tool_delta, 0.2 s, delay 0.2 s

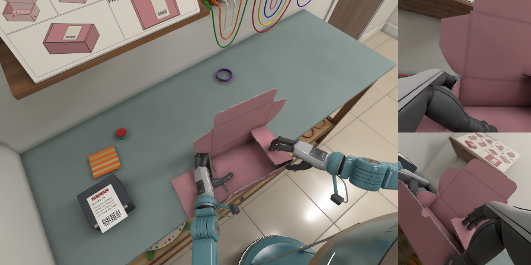R 247 670 310, -44 86 27, -67 -51 54, 72, tips 16 4 125, 22 91 126, 5 90 125. L 47 726 310, 48 53 70, 60 38 -70, 92, tips 33 5 123, 21 -101 125, 4 -101 125. Base. Camera 1547, -2 86 52, 100 2 0

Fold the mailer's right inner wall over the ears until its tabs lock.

R493488515535493471478t500509500i500495500m500496500 L487508510502495506485t462493498i502507502m500500500 B500500500
